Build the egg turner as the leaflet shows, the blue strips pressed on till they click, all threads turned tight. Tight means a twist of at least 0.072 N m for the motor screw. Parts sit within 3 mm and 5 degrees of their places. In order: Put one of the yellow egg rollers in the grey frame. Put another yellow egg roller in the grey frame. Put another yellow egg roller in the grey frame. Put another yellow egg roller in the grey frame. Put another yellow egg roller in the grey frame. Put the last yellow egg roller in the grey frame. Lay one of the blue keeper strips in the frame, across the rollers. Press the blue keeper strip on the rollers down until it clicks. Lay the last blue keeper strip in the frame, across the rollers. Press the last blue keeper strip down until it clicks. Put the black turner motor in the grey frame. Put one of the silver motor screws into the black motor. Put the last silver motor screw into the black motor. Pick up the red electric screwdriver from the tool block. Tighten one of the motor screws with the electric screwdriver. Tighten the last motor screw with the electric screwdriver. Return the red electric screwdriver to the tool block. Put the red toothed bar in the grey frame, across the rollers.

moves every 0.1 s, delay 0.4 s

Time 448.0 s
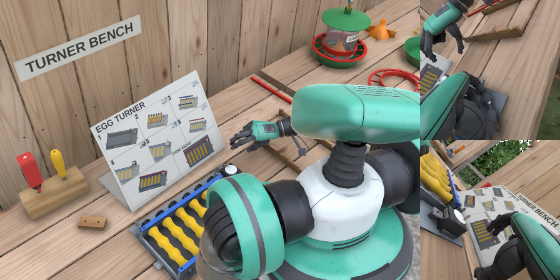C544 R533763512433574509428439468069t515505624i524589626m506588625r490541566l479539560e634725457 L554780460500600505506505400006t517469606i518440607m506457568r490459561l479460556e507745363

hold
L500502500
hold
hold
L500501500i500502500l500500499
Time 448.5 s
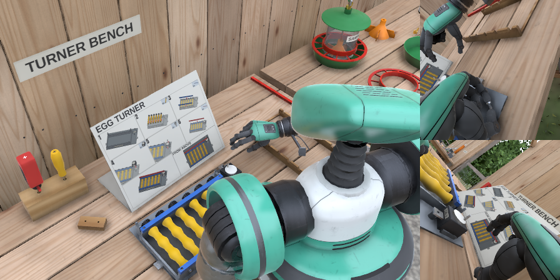C544 R533763512433574509428439468069t515505624i524589626m506588625r490541566l479539560e634725457 L554780460499600505507505400006t517469605i518440607m506457568r490459561l479460556e507745363

L500500500i500501500l500500499
Lt500501500i500499500l500500501
Lt500502500i500498500l500500501
Lt500503500i500498500
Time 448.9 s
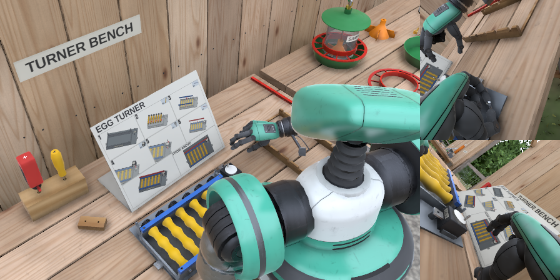C544 R534763512433574509428439468069t515505624i524589626m506588625r490541566l479539560e634725457 L554781460500600505507505400006t517469605i518440607m506457568r490459561l479460556e507745363

L500499500i500498500
L500492500500501499500
L500486500499504498500i500497500m500500501r500500501
L500488501497509497500t500499501m500500503r500500502l500500502
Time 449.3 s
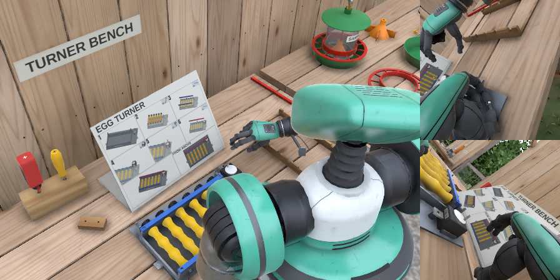C544 R533763512433574509428439468069t515505624i524589626m506588625r490541566l479539560e634725457 L554781460499600505507505400007t517470605i518439608m506457568r490459561l478460556e507745363

L501493503496514496500m500500504r500501503
L502495504496516495500i499500500m500500504r500501503
L502497504495517494500m500500503r500501503l500500501
L502499503495517494500
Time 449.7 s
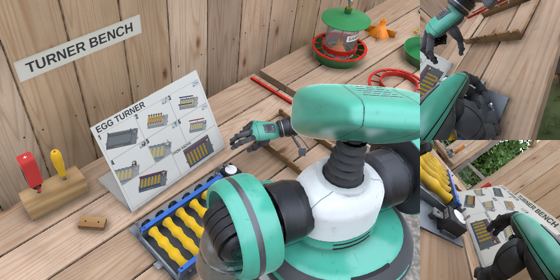C544 R534763512433574509428439468069t515505624i524589626m506588625r490541566l479539560e634725457 L554777460502600503502503400010t517472605i518436608m506457569r490459561l478460556e505745364

L502498503495517494500l501500501
L501499503495517494500l501501501
L501499502495516494500
L501499502495516494500
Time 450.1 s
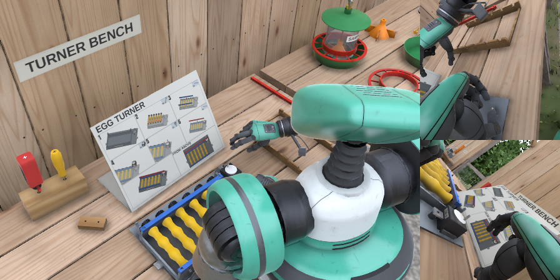C544 R533763512433574509428439468069t515505624i524589626m506588625r490541566l479539560e634725457 L555775461509599495478497403010t517471606i517435608m506457573r490460565l478460558e499744370

L501499502496516495500
L501500502496516495500
L500500501495516494500
L500500501495517494500
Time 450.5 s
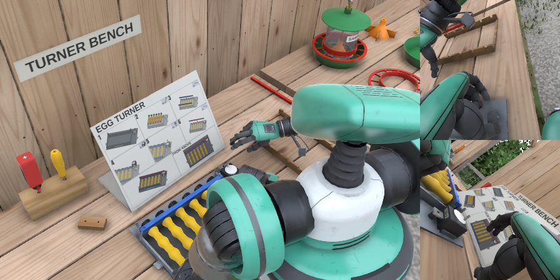C544 R533763512433574509428439468069t515505624i524589626m506588625r490541566l479539560e634725457 L556775462514598486457494410010t517471606i517435608m506457574r490460566l479461559e495742375

L500500501495517494500
L499500501495516494500
L499500500495516495500
L499500499495516495500
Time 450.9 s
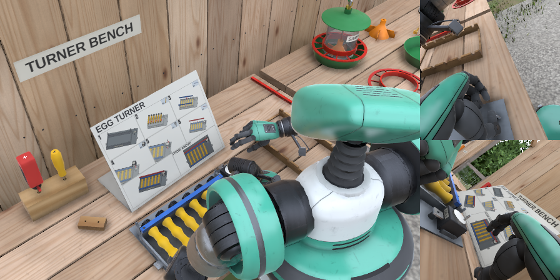C544 R534763512433574509428439468069t515505624i524589626m506588625r490541566l479539560e634725457 L556775462517595474433492426010t517471606i517435608m506457574r490460566l479461559e492739385

L499500499495516494500
L498500499495517494500
L499500499496517495500
L499501499496516495500
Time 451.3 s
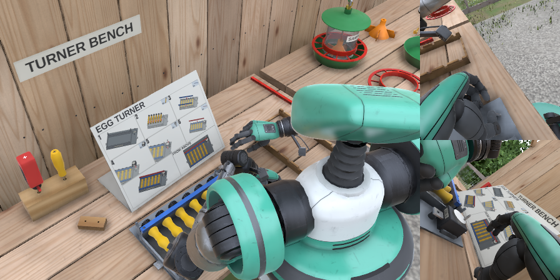C544 R533763512433574509428439468069t515505624i524589626m506588625r490541566l479539560e634725457 L556775462517592464418494443010t517471606i517435608m506457574r490460566l479461559e492737391

L499502499495516495500
L500503499495516495500e508488523
L501504500496514495500e506486523
L500503501498508497500e503490514
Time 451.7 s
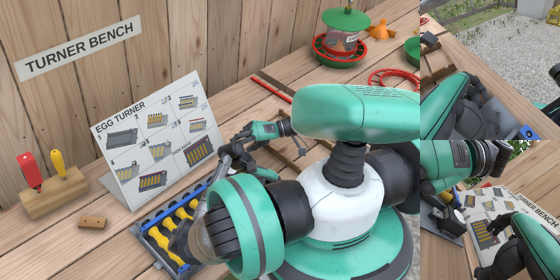C544 R533763512433574509428439468069t515505624i524589626m506588625r490541566l479539560e634725457 L555775461514587453405499469010t517471606i517435608m506457574r490460566l479461559e495733402

hold
hold
hold
L500503499500506501500
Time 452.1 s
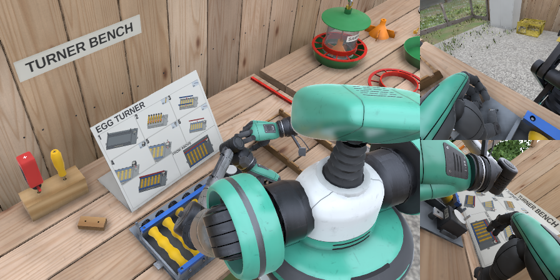C544 R534763512433574509428439468069t515505624i524589626m506588625r490541566l479539560e634725457 L555776460510583445401504488010t517471606i517435608m506457574r490460566l479461559e498729409

L501507499500511500500
L502510500500508500500
L501511500
L500507500
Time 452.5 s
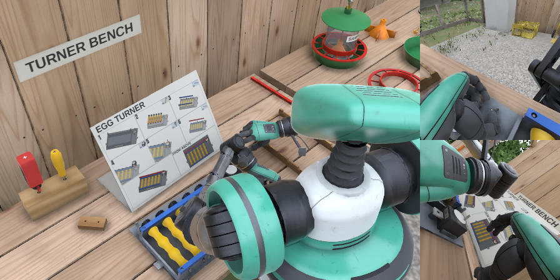C544 R533763512433574509428439468069t515505624i524589626m506588625r490541566l479539560e634725457 L555776460509583445401505490010t517471606i517435608m506457574r490460566l479461559e498728410

Lt499501501
hold
Lt498502502
Lt497502502
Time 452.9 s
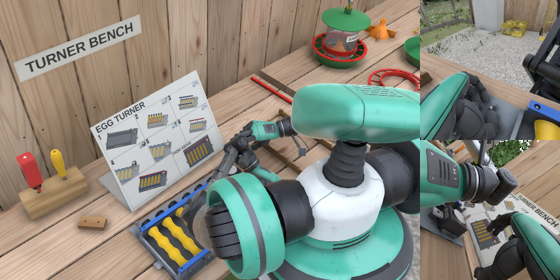C544 R534763512433574509428439468069t515505624i524589626m506588625r490541566l479539560e634725457 L555780460503583444400505501010t518471606i517435608m506457574r490460566l479461559e502726414

L500502499
L500501500
Lt496502502
hold
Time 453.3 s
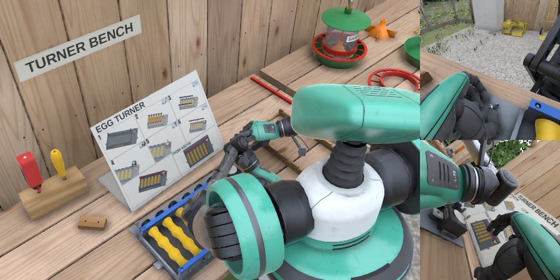C544 R533763512433574509428439468069t515505624i524589626m506588625r490541566l479539560e634725457 L555780461503583444400504501009t519470605i517435608m506457574r490460566l479461559e502726414

hold
L499500499t496502501
L499499499t495502501
hold
L499501499
L499503499t498501500
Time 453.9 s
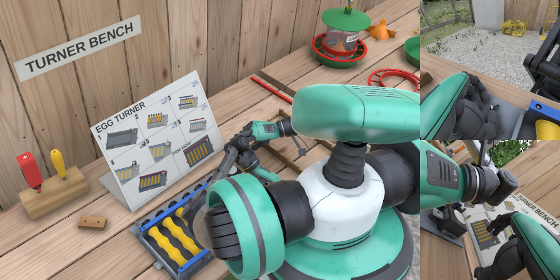C544 R534763512433574509428439468069t515505624i524589626m506588625r490541566l479539560e634725457 L555780461503583444400504501010t518471607i517435608m506457574r490460566l479461559e502726414

Lt499501500
hold
L500503500
Lt499502501
Lt499502502
Lt500499501i501503500
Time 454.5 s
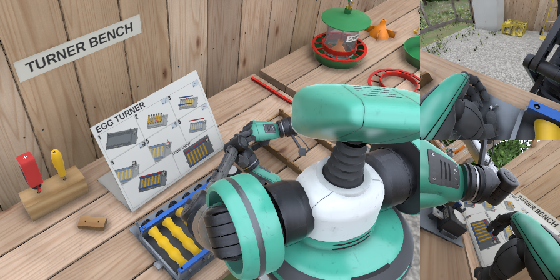C544 R534763512433574509428439468069t515505624i524589626m506588625r490541566l479539560e634725457 L555780460503583444400504501010t516471606i517435608m506457574r490460566l479461559e502726414

Lt500496501i500505500
hold
Lt500496500i501505500
Li501505500
Lt499498500i500505500
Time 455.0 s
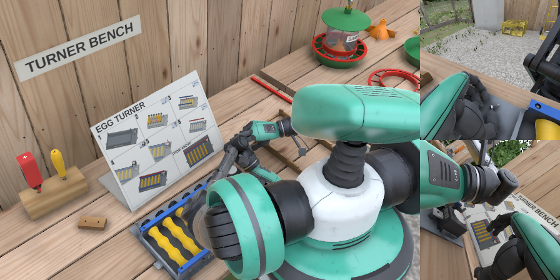C544 R534763512433574509428439468069t515505624i524589626m506588625r490541566l479539560e634725457 L554780461503583444400504501009t518471606i518436608m506457574r490460566l479461559e502726414

Lt499498501i500505500
L500501499t499497501i500505500
Lt499499501i500501500
Lt499500499i500502498m500500499r500500499
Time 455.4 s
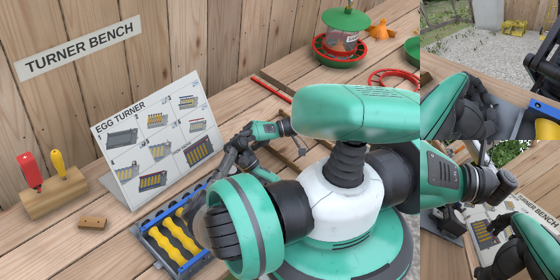C544 R533763512433574509428439468069t515505624i524589626m506588625r490541566l479539560e634725457 L554780461503583444400504501001t518466606i519443608m506457574r490460566l479461559e502726414

Lm500500497r500499498l500500498
Lt500498499i501504498r500500497
Lm500500497r500500497l500500497
Li500502500m500500497r500500497l500499498
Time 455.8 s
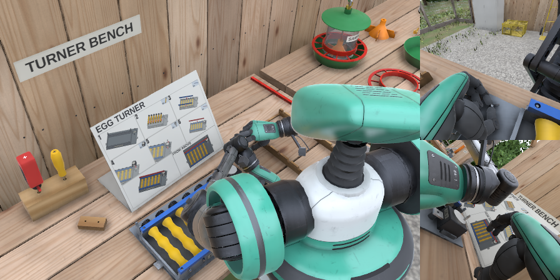C544 R533763512433574509428439468069t515505624i524589626m506588625r490541566l479539560e634725457 L554780461503583444400504501000t518465607i519445609m506457574r490460566l479461559e502726414

hold
Lr499499499l500499499
hold
hold
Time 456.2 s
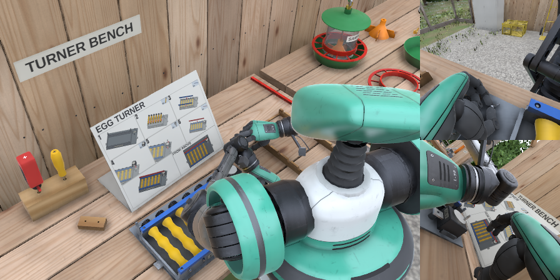C544 R534763512433574509428439468069t515505624i524589626m506588625r490541566l479539560e634725457 L554780461503583444400504501000t518465606i519446608m506457570r490460562l479461556e502726414

L500499499
L500497499
L500496499
L500496500
hold
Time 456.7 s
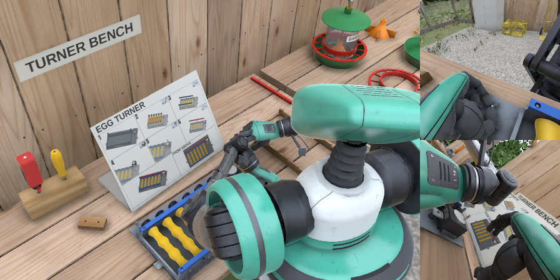C544 R534763512433574509428439468069t515505624i524589626m506588625r490541566l479539560e634725457 L554780460503583444400504501000t518465606i519446608m507457568r490459561l478460555e502726414

hold
L500499500
hold
L500500500
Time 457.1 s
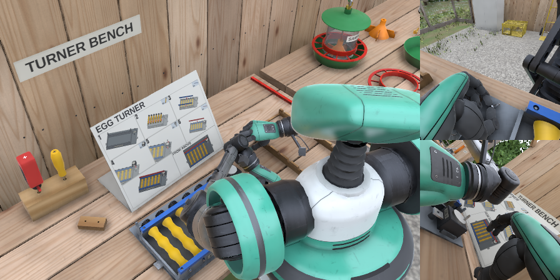C544 R533763512433574509428439468069t515505624i524589626m506588625r490541566l479539560e634725457 L555778460503583444400504501000t518465606i519446608m507457568r490459561l478460555e501726414

L500503500
L500505499
L500504499
hold
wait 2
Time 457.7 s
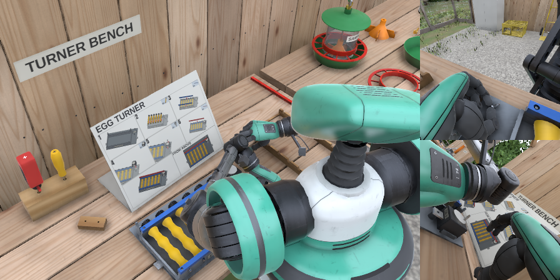C544 R533763512433574509428439468069t515505624i524589626m506588625r490541566l479539560e634725457 L554780460503583444400504501000t518465606i519446608m507457568r490459561l478460555e502726414

Lt500499500i500501500
L500500500t500501500i500499500
Lt500502500i500498500
Lt500503500i500498500
Lt500503500i500497500
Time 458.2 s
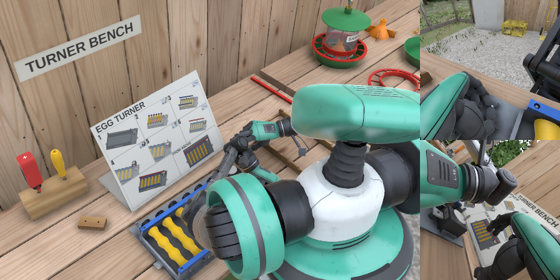C544 R534763512433574509428439468069t515505624i524589626m506588625r490541566l479539560e634725457 L555780460503583444400504501000t518465606i519446608m507457568r490459561l478460555e502726414

Lt500506502i499493500m500500501r500500501l500500501
Lt499506501m500500502r500500502l500501502
Lm500500504r500501503l501501503
Li500498499m500500504r500501503l501501503
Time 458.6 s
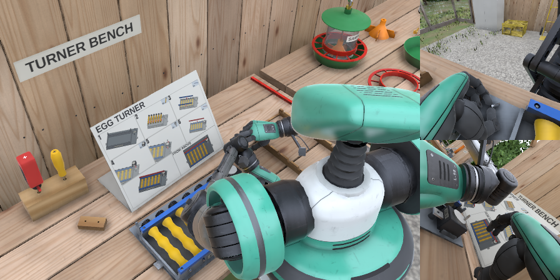C544 R534763512433574509428439468069t515505624i524589626m506588625r490541566l479539560e634725457 L554780460503583444400504501001t518467606i519445608m507457568r490459561l478460555e502726414

Lm500500502r500500502
Lt498501501m500500502r500500502
hold
hold
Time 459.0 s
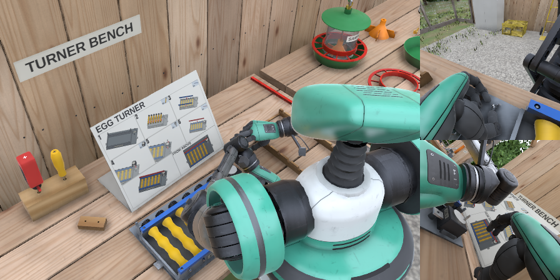C544 R534763512433574509428439468069t515505624i524589626m506588625r490541566l479539560e634725457 L555780460503583444400504501010t518472606i518438608m507457571r490460564l478461558e502726414

L499499500
L500499498
L500500497
L500501497t499500500
L500502498
hold
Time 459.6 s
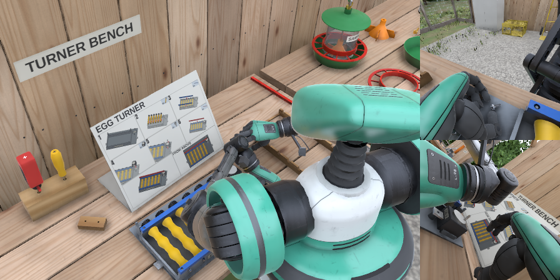C544 R534763512433574509428439468069t515505624i524589626m506588625r490541566l479539560e634725457 L554780460503583444400504501010t517472607i518437607m507457574r490460566l479461559e502726414

Lt500499500
hold
hold
L500499498t500500501
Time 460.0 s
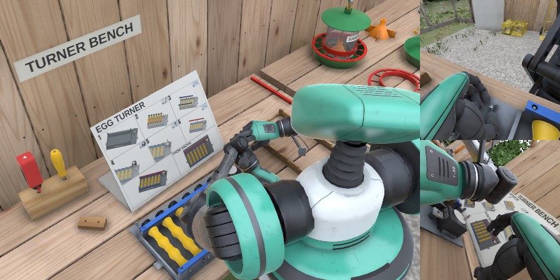C544 R533763512433574509428439468069t515505624i524589626m506588625r490541566l479539560e634725457 L554780460503583444400504501010t517472606i518437607m507457574r490460566l479461559e501727413

L499498497
hold
L500500500t501499500
L500501500t501497499
L500502500
Lt500498500
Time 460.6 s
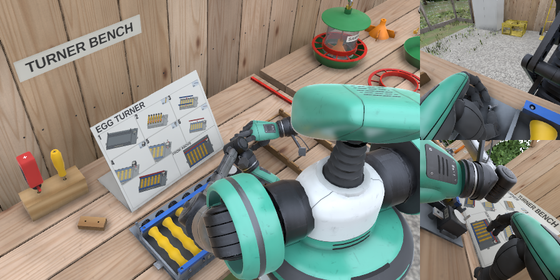C544 R534763512433574509428439468069t515505624i524589626m506588625r490541566l479539560e634725457 L554779459503583444400504501010t517472607i518437607m507457574r490460566l479461559e500727412

hold
hold
Lt499496500i500505500
hold
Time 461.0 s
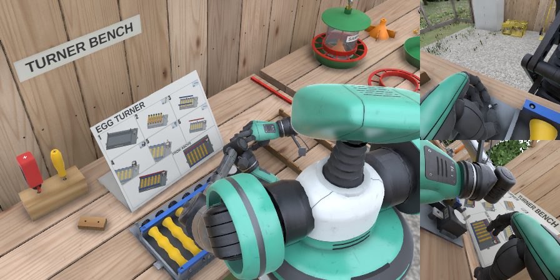C544 R533763512433574509428439468069t515505624i524589626m506588625r490541566l479539560e634725457 L554780459503583444400504501007t518469606i518437607m507457574r490460566l479461559e501727412

Li500505500
Lt499498500i500505500
Li500505500
Lt500498500i501505500
Lt500502500i500501499
Lt500501500m500500499r500499499l500500499
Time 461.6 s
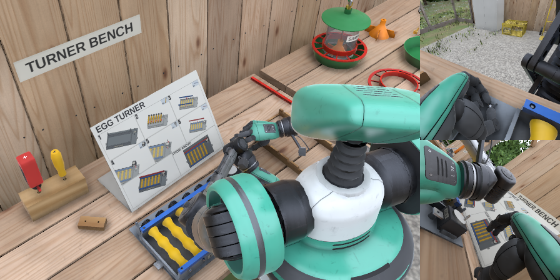C544 R533763512433574509428439468069t515505624i524589626m506588625r490541566l479539560e634725457 L554780459503583444400504501001t518465606i518441608m507457574r490460566l479461559e501727412

Lm500500498r500499498l500500498
Lt499499500i500501500m500500497r500500497
Lr500500498
hold
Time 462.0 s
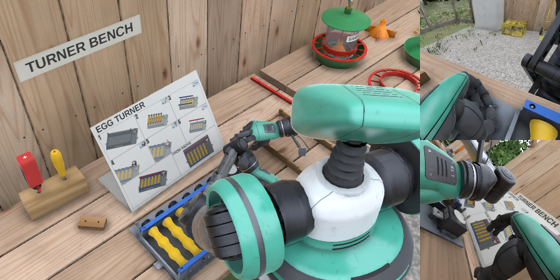C544 R534763512433574509428439468069t515505624i524589626m506588625r490541566l479539560e634725457 L554780459503583444400504501000t518465606i519445608m507457574r490460566l479461559e501727412

Lt500499500l501499499
Lm500500499
Lr500500499
L500499500i500502500
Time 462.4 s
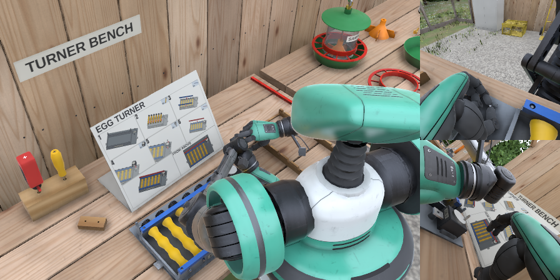C544 R533763512433574509428439468069t515505624i524589626m506588625r490541566l479539560e634725457 L554780459503583444400504501000t518465606i519445608m507457571r490460563l478461557e501727412

L500497500
L500495500
L500493500t500498499e494498501
L500493499e494498502
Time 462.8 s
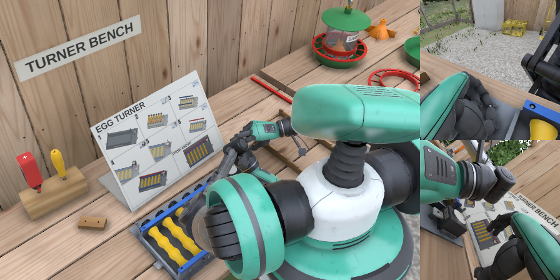C544 R533763512433574509428439468069t515505624i524589626m506588625r490541566l479539560e634725457 L554780459503583444400504501000t518465606i519445608m507457570r490459563l479460556e501727412

hold
L500499500
hold
hold
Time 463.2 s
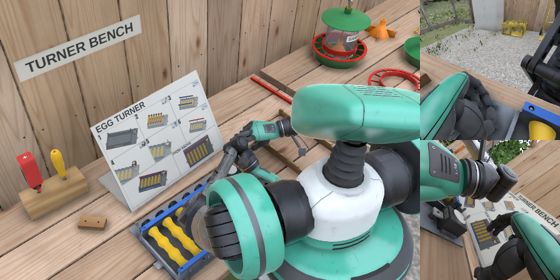C544 R533763512433574509428439468069t515505624i524589626m506588625r490541566l479539560e634725457 L554778459503583444400504501000t518465606i519446608m507457570r490459562l479460556e499727412

L498499502506496503500
L496498504512492505500
L494497504514490506500
L493498504514490506500
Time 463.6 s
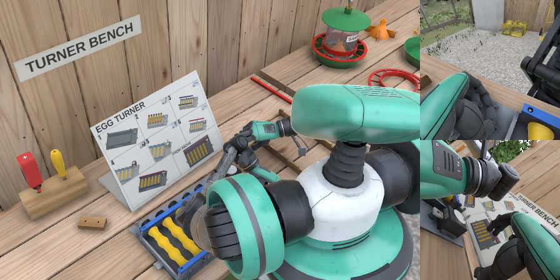C544 R533763512433574509428439468069t515505624i524589626m506588625r490541566l479539560e634725457 L554777459503583444400504501000t518465606i519446609m507457570r490459562l479460556e499727413

L493498506514490506500
L493498507514491506500
L492498507514491506500
L492498507513491506500
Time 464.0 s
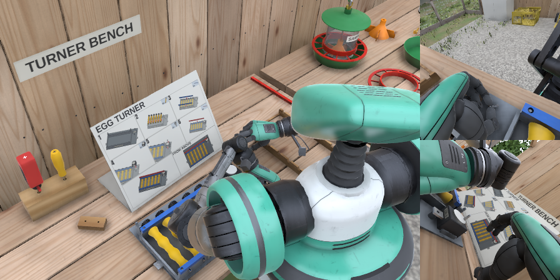C544 R533763512433574509428439468069t515505624i524589626m506588625r490541566l479539560e634725457 L553777461502590456400499491000t518465606i519446609m507457570r490459562l479460556e493729407

L495498504508494504500
L498499501
hold
hold
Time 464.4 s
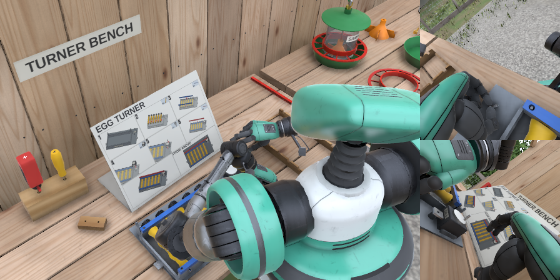C544 R534763512433574509428439468069t515505624i524589626m506588625r490541566l479539560e634725457 L549777464499597477403493476000t518465606i519446609m507457570r490459562l479460556e486730399

L496496504506496503500
L492492507512492505500
L491490507514491506500
L491490508514491506500
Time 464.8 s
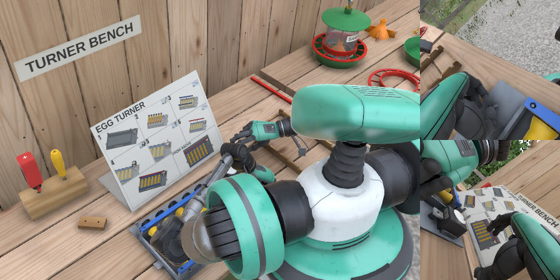C544 R533763512433574509428439468069t515505624i524589626m506588625r490541566l479539560e634725457 L548776466496599483405491471000t518465606i519446609m507457570r490459562l479460556e484731397

L491490509514490507500
L490491509514490507500
L491491508514491506500
L491491508515491506500
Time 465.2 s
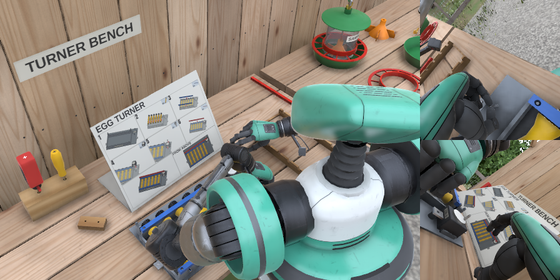C544 R533763512433574509428439468069t515505624i524589626m506588625r490541566l479539560e634725457 L545774469491600497409491461000t518465606i519446609m507457570r490459562l479460556e481731393

L491495508515490507500
L491499508514490507500t500498500i500502498
L492501508514491506500
L492500508514491506500
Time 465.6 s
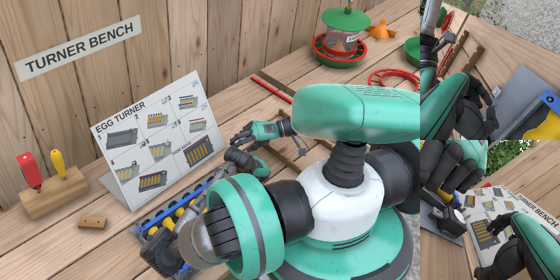C544 R534763512433574509428439468069t515505624i524589626m506588625r490541566l479539560e634725457 L540770474481597515416492446000t518465606i519446609m507457570r490459562l479460556e478731388

L492501507514490507500
L493501507514490507500
L493502506515490507500e510508489
L494502505515490507500
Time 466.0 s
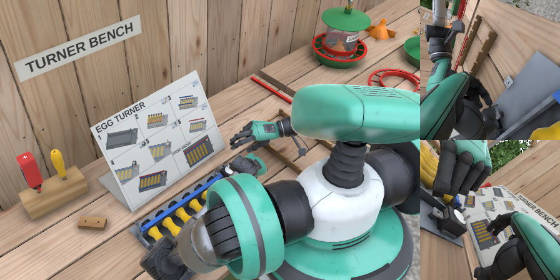C544 R533763512433574509428439468069t515505624i524589626m506588625r490541566l479539560e634725457 L536768478469589532426498433000t518465606i519446608m507457570r490459562l479460556e479734383

L495502505514491507500
L496502504513491506500
L497501502509494504500
hold
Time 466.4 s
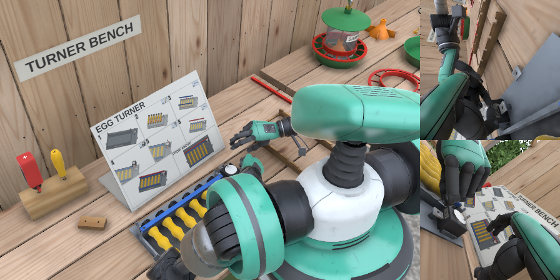C544 R533763512433574509428439468069t515505624i524589626m506588625r490541566l479539560e634725457 L532769481455578544436506423000t518465607i519446608m507457570r490459562l479460556e483737378

hold
hold
L501502501500500505500
L501505502499500510500
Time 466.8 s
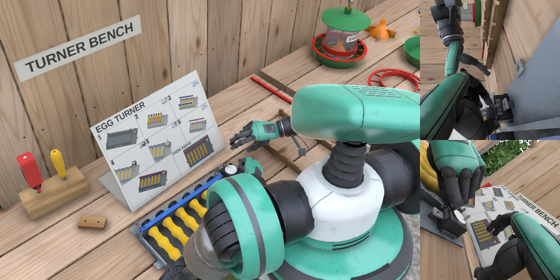C544 R534763512433574509428439468069t515505624i524589626m506588625r490541566l479539560e634725457 L530769483443565550445516418000t518465607i519446608m507457570r490459562l479460556e489741374

L501506502499500509500
L501505501500500506500
L500503500500500503500
L500501500
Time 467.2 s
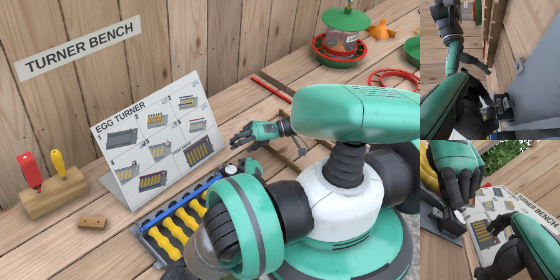C544 R533763512433574509428439468069t515505624i524589626m506588625r490541566l479539560e634725457 L530769484440562551445513418000t518465607i519446608m507457570r490459562l479460556e490741375

hold
hold
L500500500
L500501500
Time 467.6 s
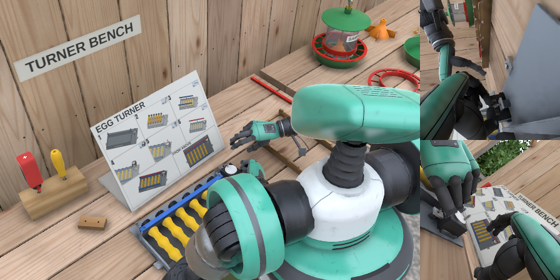C544 R534763512433574509428439468069t515505624i524589626m506588625r490541566l479539560e634725457 L530771484435557550444508418000t518465607i519446608m507457570r490459562l479460556e491741376

L500502500
L500502500
L500502500
L500502500
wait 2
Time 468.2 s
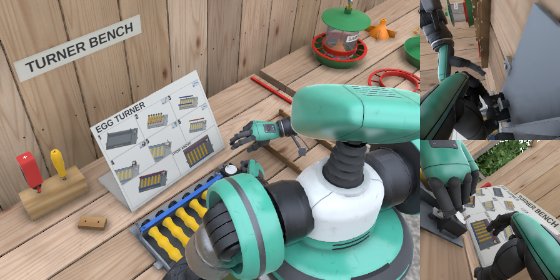C544 R534763512433574509428439468069t515505624i524589626m506588625r490541566l479539560e634725457 L530772484435557550444508418000t518465607i519446608m507457570r490459562l479460556e492741376

hold
L501500500499500504500
L502500500498500508500
L502500500498500509500
